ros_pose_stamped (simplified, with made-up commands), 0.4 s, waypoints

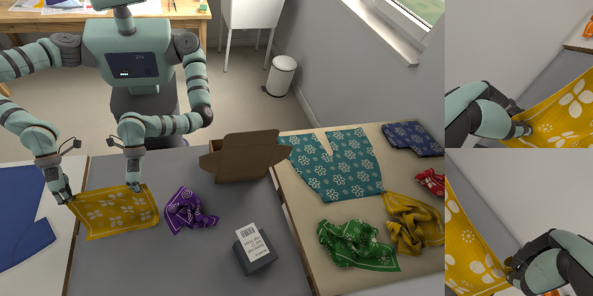R 612 -189 994, 14 2 -99, 98 16 14, 0, tips 13 36 102, 18 47 104, 4 48 104. L 615 17 1002, 14 0 -99, -99 1 -14, 0, tips 12 -36 105, 19 -43 106, 3 -40 106. Base. Camera 988 191 1704, -58 14 -80, 16 99 6
right_pose: {position: {x: 0.6124, y: -0.1887, z: 0.9944}, orientation: {x: 0.646, y: 0.760, z: 0.053, w: 0.045}}
right_gripper: {position: 0.0000}
right_thumb: {thumb_x: 0.0129, thumb_y: 0.0361, thumb_z: 0.1023}
right_index: {index_x: 0.0181, index_y: 0.0471, index_z: 0.1041}
right_middle: {middle_x: 0.0036, middle_y: 0.0477, middle_z: 0.1038}
left_pose: {position: {x: 0.6147, y: 0.0168, z: 1.0020}, orientation: {x: -0.701, y: 0.709, z: -0.050, w: 0.049}}
left_gripper: {position: 0.0000}
left_thumb: {thumb_x: 0.0122, thumb_y: -0.0357, thumb_z: 0.1052}
left_index: {index_x: 0.0193, index_y: -0.0428, index_z: 0.1058}
left_middle: {middle_x: 0.0032, middle_y: -0.0397, middle_z: 0.1065}
base: {forward: 0.0000, left: 0.0000, turn_left: 0.000}

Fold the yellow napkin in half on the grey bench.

right_pose: {position: {x: 0.5725, y: -0.1877, z: 0.9678}, orientation: {x: 0.648, y: 0.761, z: 0.034, w: 0.028}}
right_thumb: {thumb_x: 0.0133, thumb_y: 0.0385, thumb_z: 0.1015}
right_index: {index_x: 0.0178, index_y: 0.0444, index_z: 0.1031}
right_middle: {middle_x: 0.0036, middle_y: 0.0476, middle_z: 0.1038}
left_pose: {position: {x: 0.5752, y: 0.0169, z: 0.9753}, orientation: {x: -0.702, y: 0.711, z: -0.031, w: 0.031}}
left_thumb: {thumb_x: 0.0135, thumb_y: -0.0484, thumb_z: 0.1008}
left_index: {index_x: 0.0174, index_y: -0.0344, index_z: 0.1025}
left_middle: {middle_x: 0.0039, middle_y: -0.0349, middle_z: 0.1041}
base: {forward: 0.0000, left: -0.0001, turn_left: 0.000}
